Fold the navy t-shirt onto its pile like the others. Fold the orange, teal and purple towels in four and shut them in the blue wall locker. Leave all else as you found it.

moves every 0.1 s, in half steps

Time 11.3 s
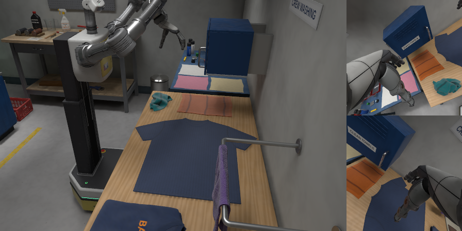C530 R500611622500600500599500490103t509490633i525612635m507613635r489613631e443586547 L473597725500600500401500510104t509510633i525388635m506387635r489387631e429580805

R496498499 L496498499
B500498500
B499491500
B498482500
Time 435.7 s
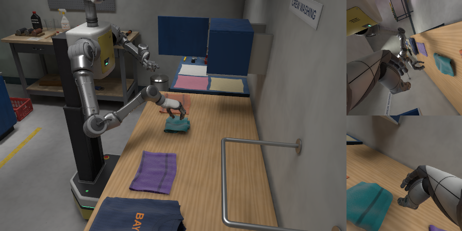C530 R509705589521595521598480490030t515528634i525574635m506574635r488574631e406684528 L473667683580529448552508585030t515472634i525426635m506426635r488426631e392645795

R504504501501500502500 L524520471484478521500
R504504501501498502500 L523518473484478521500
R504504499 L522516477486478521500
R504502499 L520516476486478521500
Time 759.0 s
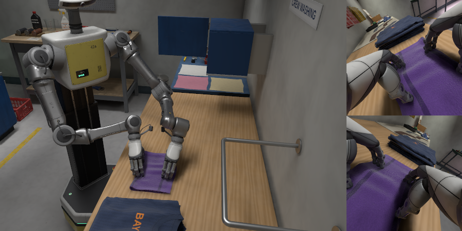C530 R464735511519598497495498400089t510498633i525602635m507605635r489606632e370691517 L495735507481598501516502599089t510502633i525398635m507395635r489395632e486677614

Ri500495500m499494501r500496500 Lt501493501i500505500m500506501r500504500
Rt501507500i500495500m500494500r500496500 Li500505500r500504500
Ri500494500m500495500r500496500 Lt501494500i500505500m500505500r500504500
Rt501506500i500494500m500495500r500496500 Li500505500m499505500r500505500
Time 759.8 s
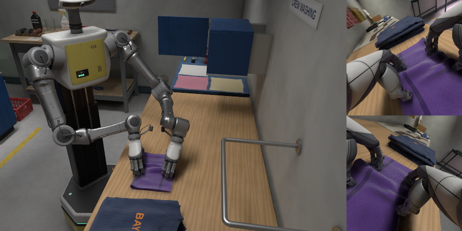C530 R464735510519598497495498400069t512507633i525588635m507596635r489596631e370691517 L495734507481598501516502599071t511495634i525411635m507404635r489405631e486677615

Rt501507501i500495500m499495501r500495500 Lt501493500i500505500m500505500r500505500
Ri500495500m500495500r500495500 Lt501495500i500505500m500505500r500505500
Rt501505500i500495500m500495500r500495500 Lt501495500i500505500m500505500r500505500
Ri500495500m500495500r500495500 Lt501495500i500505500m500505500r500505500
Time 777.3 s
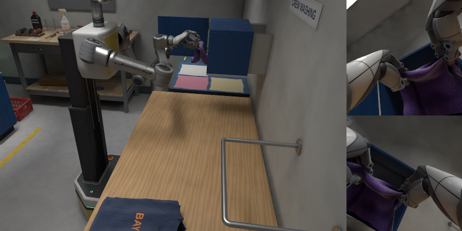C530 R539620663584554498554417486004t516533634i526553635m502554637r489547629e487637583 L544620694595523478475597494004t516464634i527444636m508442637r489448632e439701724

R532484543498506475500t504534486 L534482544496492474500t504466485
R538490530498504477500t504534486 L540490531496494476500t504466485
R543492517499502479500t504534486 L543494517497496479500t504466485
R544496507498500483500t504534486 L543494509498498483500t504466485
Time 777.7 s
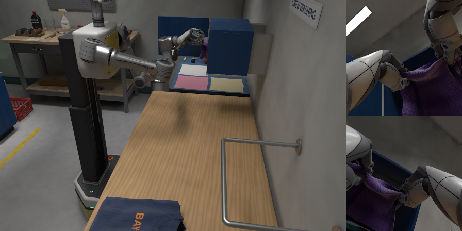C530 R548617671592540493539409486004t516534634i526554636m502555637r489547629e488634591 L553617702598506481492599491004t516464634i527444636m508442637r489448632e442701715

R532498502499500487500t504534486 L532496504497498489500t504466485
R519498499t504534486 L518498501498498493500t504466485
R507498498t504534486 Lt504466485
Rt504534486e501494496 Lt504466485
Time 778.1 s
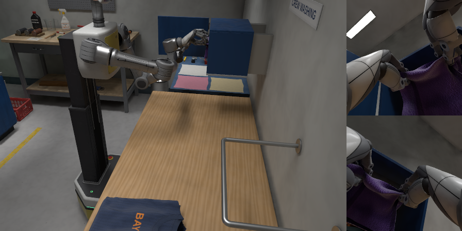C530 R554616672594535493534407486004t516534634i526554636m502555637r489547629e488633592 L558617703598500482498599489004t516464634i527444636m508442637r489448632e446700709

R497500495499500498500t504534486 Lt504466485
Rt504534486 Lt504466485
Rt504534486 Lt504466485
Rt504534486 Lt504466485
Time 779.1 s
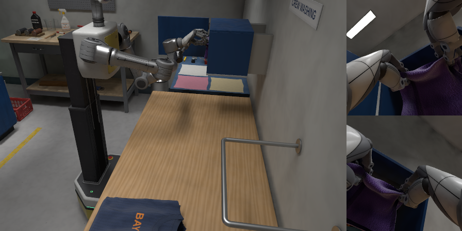C530 R554617672594535493533407486004t516534634i526554636m502555637r489547629e488632592 L559617703598501482497599489004t516464634i527444636m508442637r489448632e445700709

R509500496501500504500t504534486 L509496498t504466485
R520502495500500506500t504534486 L519498497501500502500t504466485
R529504491501498511500t504534486 L529498493501500504500t504466485
R535506490501498513500t504534486 L535496492501500504500t504466485
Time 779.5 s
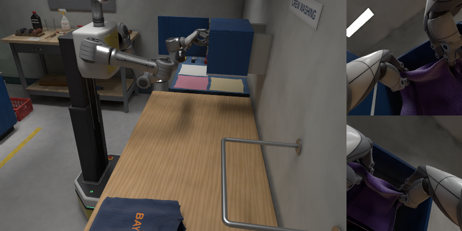C530 R559618671591541494539409486004t516534634i526554636m502555637r489546629e488632591 L564617702598503482495599490004t516464634i527444636m508442637r489448632e449699709

R538510489502498515500t504534486e503492497 L537498493502500507500t504466485
R537512491501498519500t504534486 L537502493503502513500t504466485
R537514491503498521500t504534486 L537504493504502517500t504466485
R535516492502498523500t504534486 L536508495503502519500t504466485
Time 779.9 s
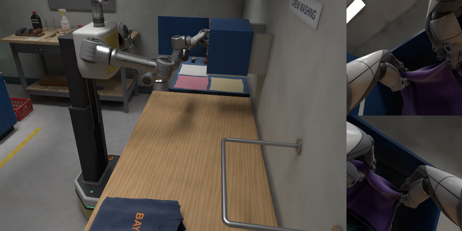C530 R568622670585553496552416485004t516533634i526553635m502554637r489546629e488631591 L573619700597513480485599492004t516464634i527444636m508442637r489448632e455695714

R535518490502498523500t504534486 L535510492503502519500t504465485
R536514488503498521500t504534486 L537512493503502519500t504465485
R538512489502498517500t504535486e503488505 L537512493505502520500t504465485
R540510489502498515500t504535486e503484505 L536510495505502520500t504465484
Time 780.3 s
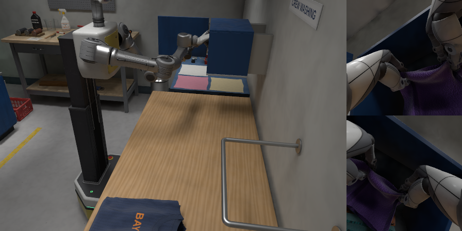C530 R576626669576565498564424485004t516533634i525553635m502554637r489546629e489630592 L581623699594527479471596495005t516464634i527445636m508442637r489448632e461691721

R540508489501498513500t504535486 L536510495503502519500t504465484e536466538
R535506490501498513500t504535485 L533510494504502517500t504465485e533468533
R529504491501498511500t504535485 L528508495504500516500t504465485e527472523
R520500493t504535485 L517504496503500511500t504465485e521480516
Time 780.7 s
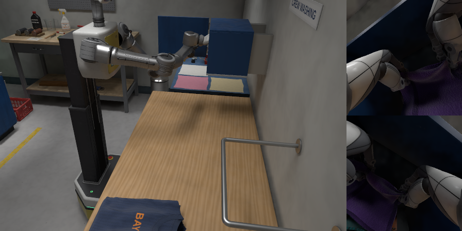C530 R584628667571571499570430485004t516533634i525553635m502554636r489546629e489627594 L589626698590539479460591497005t516464634i527445636m508443637r489448632e468684728

R510500494501500504500t504535485 L507500498t504465485e512488509
Rt504535485 L500498498t504464485e507494504
Rt504535485 Lt504464485e504494501
Rt504535485 Lt504464484
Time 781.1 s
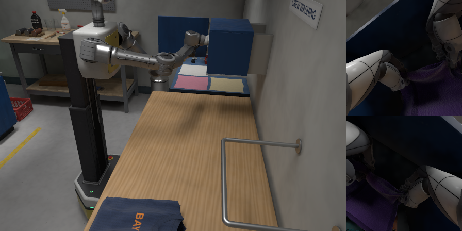C530 R585628667570572500571431484004t516533634i525553635m502554636r489546629e489627594 L589626698589540479459591498004t516464634i527445636m508442637r489448632e469683729

Rt504535485 Lt504464484
Rt504535485 Lt504464484e504500493
Rt504535485 Lt504464484e505506472
Rt504535485 Lt504464484e505512454
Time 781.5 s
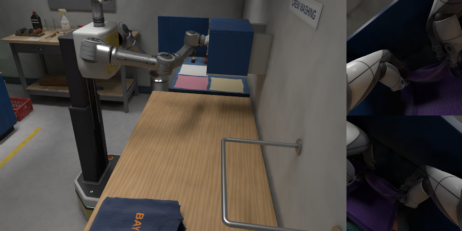C530 R585628667570572500571431485004t516533634i525553635m502554636r489546629e489627594 L589626698589540479459591498004t516464634i527445636m508443637r489448632e469684727

Rt504535485 Lt504464484e505512446
R497496495t504535485 Lt504464484e505508454
Rt504535485 Lt504464484
Rt504535485 Lt504464484
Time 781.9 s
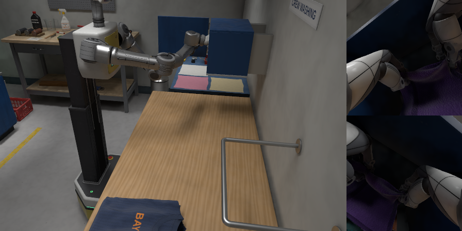C530 R585628667570572500571431484004t516533634i525553635m502554636r489546629e489627594 L589626698589540479459591498004t516464634i527445636m508443637r489448632e469686718

Rt504535485 Lt504464484
Rt504535485 Lt504464484
R497498497t504535485 Lt504464484
R499500496t504535485 L500498498500500502500t504464484
R505502495500500502500t504535485 L507502498501500504500t504464484
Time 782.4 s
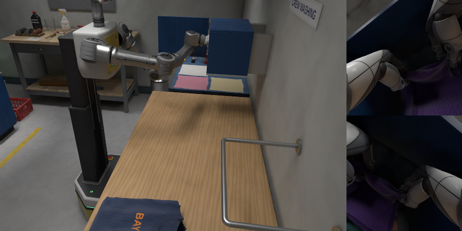C530 R585628667570572500571431485004t516533634i525553635m502554636r489546629e489627594 L590627698589541479458591497004t516464634i527445636m508443637r489448632e469686718

R516506494501498504500t504535485 L516506496502500507500t504464484
R529510493500498506500t504535485 L524512494502502509500t504464484
R535514490500500508500t504535485 L531518493501502511500t504464484
R537516491502500509500t504535485 L533520494503502513500t504464484
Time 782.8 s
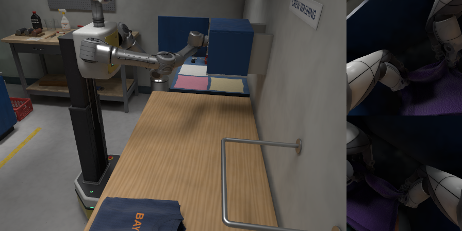C530 R591630666567574500574434485004t516533634i525553635m502554636r489546629e489626597 L595630697586546479452588499005t516464634i527445636m508443637r489448632e472683719

R535516490502498509500t504535485 L530520495503500511500t504464484
R533516492500498508500t504535485 L528520495502500509500t504464484
R529514491500500506500t504535485 L524516494502502507500t504464484
R520512493501500504500t504535485 L516512496503502505500t504464484
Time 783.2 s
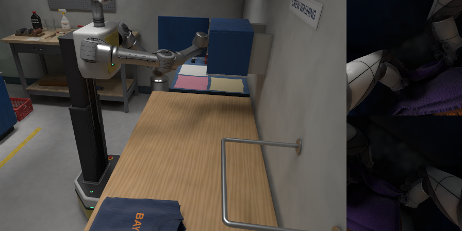C530 R599635665562578501577439485004t516532634i525552635m502554636r489546629e489624602 L602635696582553479446584501005t516464634i527445636m508443637r489448632e476680720

R512506495501498504500t504535485 L507506498501500504500t504464484
Rt504535485 L500500498t504464484
R497498495t504535485 Lt504464484
Rt504535485 Lt504464484
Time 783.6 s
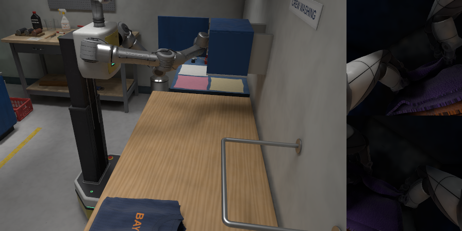C530 R601636665561579502579440485004t516532634i525552635m502554636r489546629e489624603 L603636696581554479445583501005t516464634i527445636m508443637r489448632e477679720

Rt504535485 Lt504464484
Rt504532488i495483492m504489494r500503501 L499496498t504468487i493520491m498512494r500499500
R499496498499502498500t501519494i498497497m505502497r500508502 L500494498500500498500t501483494i497503498m498501497r500491501
R501494496499502496500t499500499i501515500m502516500r500525503 L500492498t499503499i498488499m499487498r500478502
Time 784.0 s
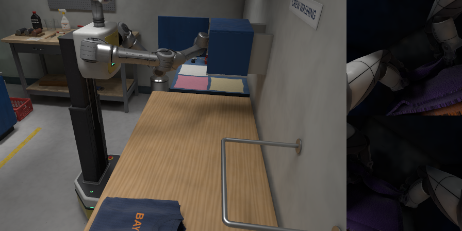C530 R601636665562579501578439485007t516533634i525556636m507559636r489552630e489624603 L603636696582554479445584501007t516464634i526442637m507440637r489442632e477679719

R501494496499500496500t499491500i501522500m500518499r500528502 L500492498499500496500t498511500i499481499m499482498r500478500
R499494496501500496500t498489500i499518500m499514498 L499492498t498514500i499482499m499484498r500484499
R499492498501500496500t498490500i498514499m500510499 L499492498t498511500i499486499m499490500r500494498
R499492498499500496500t500497500i499504500m500504500 L499490498501500496500t499503500i499496500m500497501
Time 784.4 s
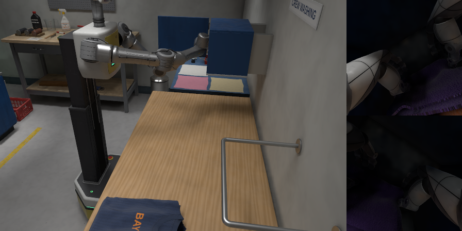C530 R602635664564577501576437485037t514523634i524578635m506577635r489577632e489624604 L604634696583552479447585500039t514477634i525421635m506422635r489423631e478679719

R499492498499500496500 L499490498m500501501
R499492498499500496500t500502500 L500492498499500498500t500498500i500502500
R499492498500500494500 L500492498499500498500
R499494496 L499492498499498496500
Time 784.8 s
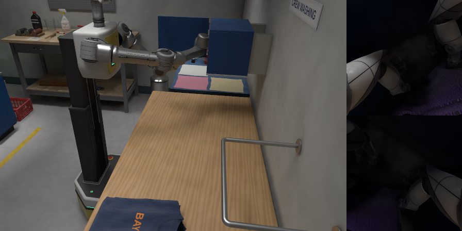C530 R603634664567575500574434485036t514525634i525577636m506577635r489577632e489624604 L605633696584550479449586500036t514475634i524423635m506423636r489423631e478678718

R499494496501500496500 L498492500
R499492496501500496500 L499492498500500498500
R499494498499502496500 L498492500501500496500
R499496498499502496500 L498494500
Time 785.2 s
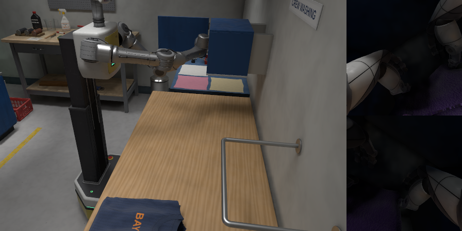C530 R604633664568573500572432485036t514525634i525577636m506577635r489577632e488624604 L605632696585548479451587500036t514475634i524423635m506423636r489423631e478678717

R496496499e499494506
hold
hold
hold
hold
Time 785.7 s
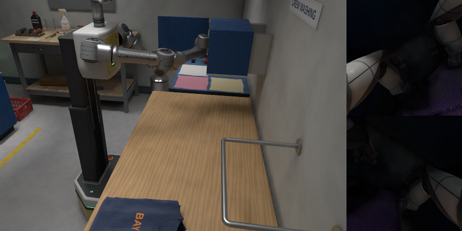C530 R604632664569572500571432485036t514525634i525577636m506577635r489577632e489623604 L605632696585548479451587500036t514475634i524423635m506423636r489423631e478679717

hold
R493498496
hold
hold
hold
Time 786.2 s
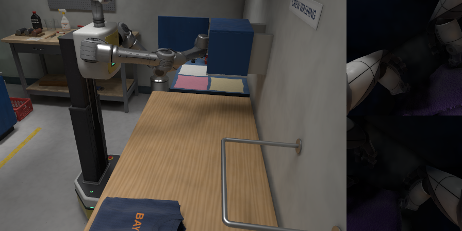C530 R603633664569572500571432485036t514525634i525577636m506577635r489577632e489623603 L605632696585548479451587500036t514475634i524423635m506423636r489423631e478679717

hold
R490490500 L494490499499500498500
R484482500 L490484498499500496500
R471476501500500498500 L480478499500500494500
R456474503 L467476500500500494500
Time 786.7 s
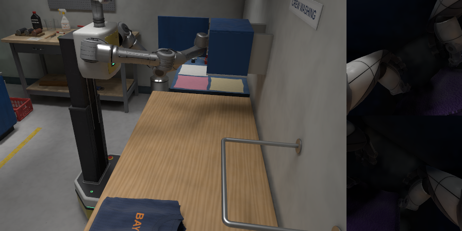C530 R600630665569572500571431485036t514525634i525577636m506577635r489577632e489623601 L603630696586546479453588499036t514475634i524423635m506423636r489423631e478679717

R439478505 L450480502499500496500
R428484507 L437486503
R420488507e501512473 L426490506
R418492508e500512477 L420492507
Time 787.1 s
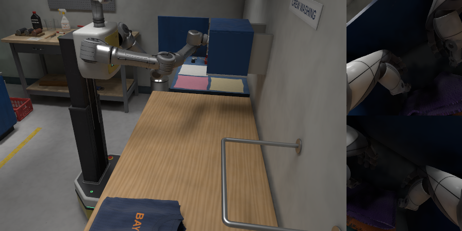C530 R586626666570572500571431485036t514525634i525577636m506577635r489577632e489626594 L591627698587544479455589499036t514475634i524423635m506423636r489423631e471684720

R418496508e498516483 L418494506
R418496506e497518487 L419496504
R419496504499500504500e497516489 L421496503501500502500
R419498500500500506500e496516491 L421496501501500504500
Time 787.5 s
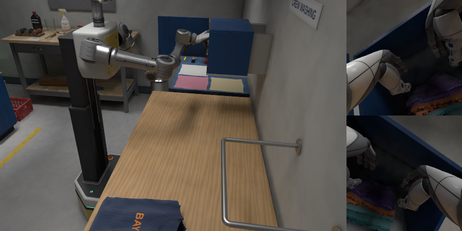C530 R569626668569572500571431485036t514525634i525577636m506577635r489577632e489629590 L574626699587544479454589499036t514475634i524423635m506423636r489423631e461690724

R420496497500500506500e496516491 L422496497500502506500
R423498495500500506500e497514495 L423496495500502506500
R429498495499500506500 L428498492500500506500
R438498493499500506500 L438498491501500504500
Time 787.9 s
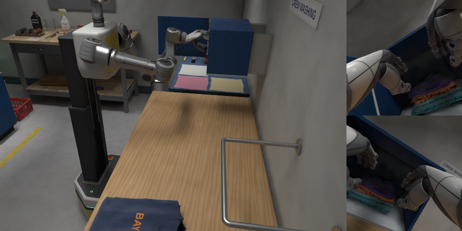C530 R553625667567575501574434485036t514525634i525577636m506577635r489577632e488633588 L558626699585548479451587499036t514475634i524423635m506423636r489423631e454694727

R454498493 L457498491501502504500
R472500495 L472498495
R486500497500500502500 L486498497
R494498499
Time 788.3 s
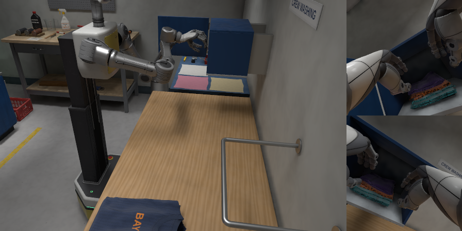C530 R547626667565576501575436485036t514525634i525577636m506577635r489577632e488635587 L552626698584550479449586500036t514475634i524423635m506423636r489423631e451695728

hold
hold
R490500491 L492500492502500500500
R482502481500498502500 L487504484503502503500
